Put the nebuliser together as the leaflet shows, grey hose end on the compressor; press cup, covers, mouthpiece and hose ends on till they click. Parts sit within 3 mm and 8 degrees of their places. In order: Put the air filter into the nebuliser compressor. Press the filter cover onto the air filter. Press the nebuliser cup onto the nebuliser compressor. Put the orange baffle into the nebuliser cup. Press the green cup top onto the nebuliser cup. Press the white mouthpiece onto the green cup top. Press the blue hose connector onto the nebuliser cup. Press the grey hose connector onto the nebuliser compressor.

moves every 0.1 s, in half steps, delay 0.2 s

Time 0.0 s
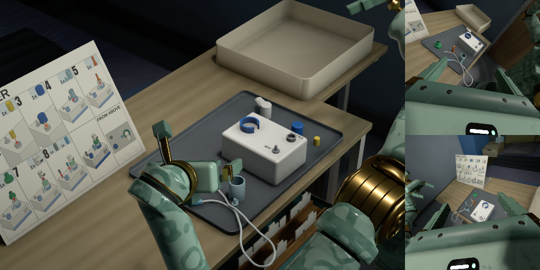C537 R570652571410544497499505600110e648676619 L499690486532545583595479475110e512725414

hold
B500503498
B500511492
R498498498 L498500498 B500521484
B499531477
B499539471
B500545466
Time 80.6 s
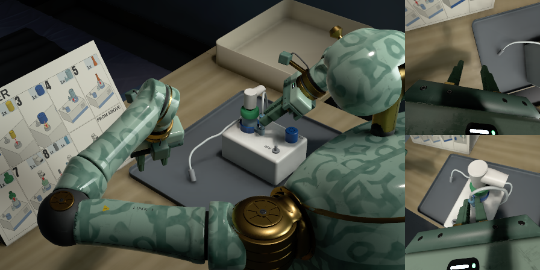C537 R531730572430570509512500599013e640706573 L469725530488594532593500537041e443685450

hold
hold
hold
hold
R500510500
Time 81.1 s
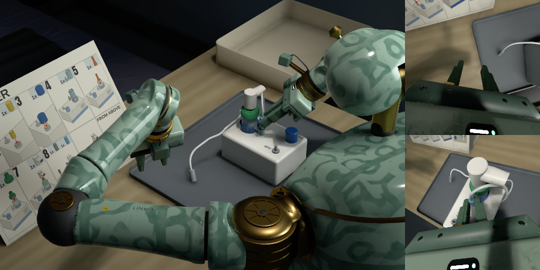C537 R531730572430570508512500599013e640707573 L469725530488594532593500537041e443685450

R500520500
R500528500
R500532500
R500526500
hold
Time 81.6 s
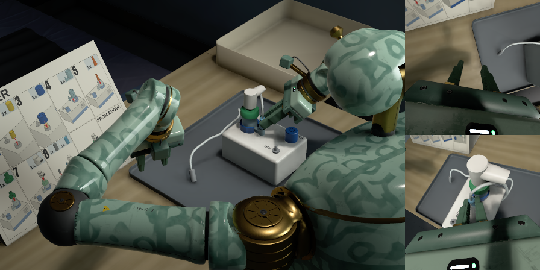C537 R531732572429569509512500599013e641708572 L470725530488594532593500537041e443685449

hold
hold
R500518500
R500510500
R500504500
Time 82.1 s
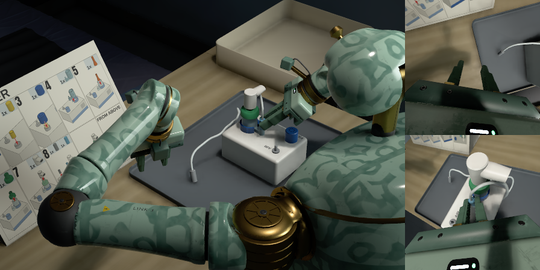C537 R531732572428568509512499599013e642709572 L470725530488594532593500537041e443685450

R500498498
R500496498
hold
hold
R502496498500500500511 L516506512504498501492
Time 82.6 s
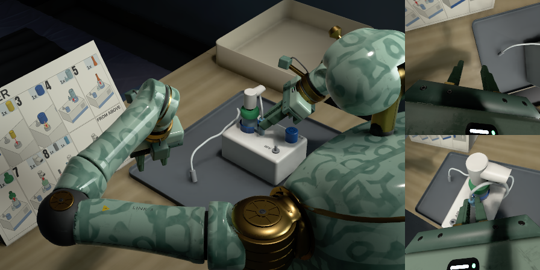C537 R531732572430571509512500599013e641708573 L469725531488594532593500537041e443685450

R504494499 L531516525507498504500
R517482497 L542520531509498504500
R531470496 L547522537509496504500
R542460495 L549522539509496504500
R550456496498504498516 L547522539509496504500
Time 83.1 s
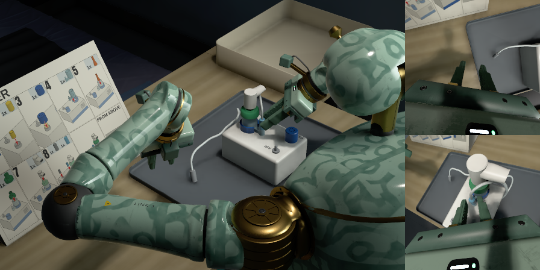C537 R533730572430571509512500599024e642707573 L475728535485592536592500538033e444687455

R556462504497510493500 L547522537511496504500
R559470512496518489500 L545524536511496504500
R555482518493524484500 L538530533509496504500
R551490521491528484500 L527538526505496503500e517512534
R547492520493528484500 L515538517504498501500e512504521
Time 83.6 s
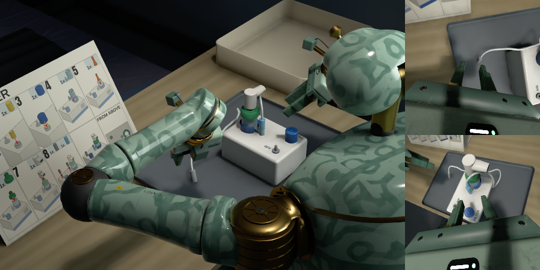C537 R547720573434574513520501598040e652699571 L488735546480588543591500542033e449691470

R549492519494528482500 L506534509e505508507
R549492519494528482500 L501520504
R549492521494528482500
R549492519493526484500
R546494516493524484500
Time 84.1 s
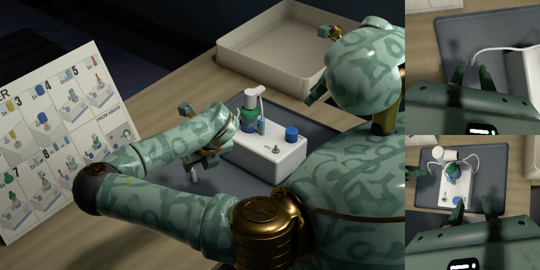C537 R560718578450584523545502589040e657692570 L492744551478586545590500544033e452694475

R534494513495520487500
R523496509496514491500 L500500498
R513498505
R506498501500502498500
hold
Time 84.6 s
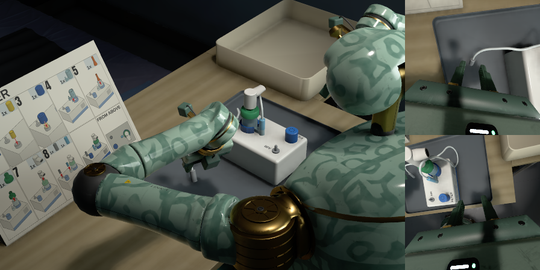C537 R571716583466590526562501578040e658687570 L492744551478586545590500544033e452694475

hold
L499512504502502500500
L496528507503504503500
L494534511503506503500
L496532511
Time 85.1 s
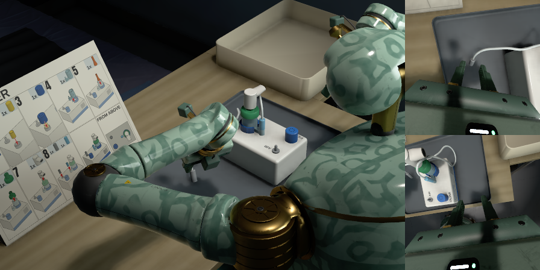C537 R571716583467591527563500578040e659687570 L492745551478586546590500543033e452695475

L496526509502502500500
L496522507502502500500
L496516507
L499510504
hold
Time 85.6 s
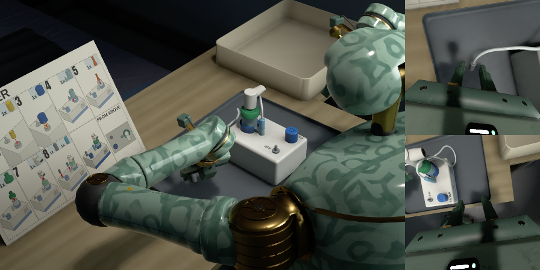C537 R571716583467591527563500578040e659687570 L490753554479585548592500540033e453700475

hold
L498498500500500500468
hold
hold
hold
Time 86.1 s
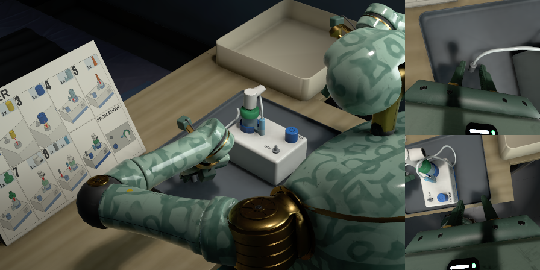C537 R571716583467591527563500578040e658687570 L490755555479585548592500540027e453701475

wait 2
L504476499502502500500
L509454498502506500500
L519452496504516501500
L530458494510526500500
L536468493512532501500
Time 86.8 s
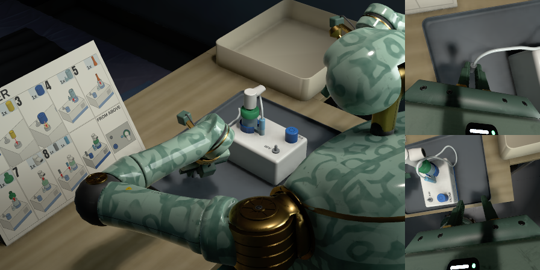C537 R571716583467591527563500578040e658687570 L491750555480584550593500538013e452699475

L537476491512534501500
L539478492512534501500
L539476492510534500500
L539478492511534498500
L537478491513534499500
